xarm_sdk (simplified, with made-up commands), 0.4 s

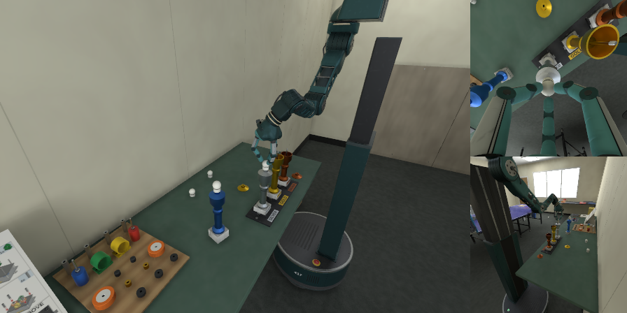R 162 539 276, 0 0 -100, -92 -38 0, 23, tips 0 -20 152, 16 9 152, -17 10 152. Base. Camera -158 1252 697, 48 -74 -47, -83 -55 1
arm.set_servo_cartesian([162.2, 538.6, 275.8, 179.8, 0.0, -67.6])
arm.set_gripper_position(130)
arm.move_thumb(0.0, -20.1, 152.1)
arm.move_index(16.3, 9.4, 151.6)
arm.move_middle(-17.1, 9.9, 152.4)
base.move(0.0, 0.0, 0.0)

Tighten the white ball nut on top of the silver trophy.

arm.set_servo_cartesian([162.8, 538.7, 269.5, 180.1, -0.2, -24.5])
arm.set_gripper_position(132)
arm.move_thumb(0.0, -19.9, 152.4)
arm.move_index(17.3, 9.4, 152.6)
arm.move_middle(-17.3, 9.8, 152.8)
base.move(-0.2, 0.0, 0.0)
